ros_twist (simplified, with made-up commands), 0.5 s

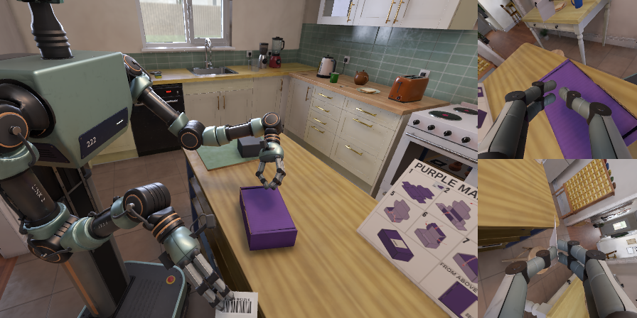R 514 -343 1038, 74 -49 -46, 9 -61 79, 0, tips 0 -7 145, 12 5 146, -12 5 146. L 610 46 1007, -1 -82 -57, -87 29 -41, 3, tips 0 11 145, 12 -10 147, -12 -10 147. Base. Camera 555 -568 1473, -7 85 -52, 99 10 3

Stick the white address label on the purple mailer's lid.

right_twist: {linear: {x: 0.058, y: 0.229, z: -0.007}, angular: {x: -0.19, y: -0.21, z: 1.22}}
right_gripper: {position: 0.000}
right_thumb: {thumb_x: 0.000, thumb_y: 0.000, thumb_z: 0.000}
right_index: {index_x: 0.000, index_y: 0.000, index_z: 0.000}
right_middle: {middle_x: 0.000, middle_y: 0.000, middle_z: 0.000}
left_twist: {linear: {x: 0.005, y: 0.029, z: -0.008}, angular: {x: 0.00, y: 0.00, z: -0.02}}
left_gripper: {position: 0.003}
left_thumb: {thumb_x: 0.000, thumb_y: 0.000, thumb_z: 0.000}
left_index: {index_x: 0.000, index_y: 0.000, index_z: 0.000}
left_middle: {middle_x: 0.000, middle_y: 0.000, middle_z: 0.000}
cmd_vel: {linear: {x: 0.000, y: 0.000}, angular: {z: 0.000}}
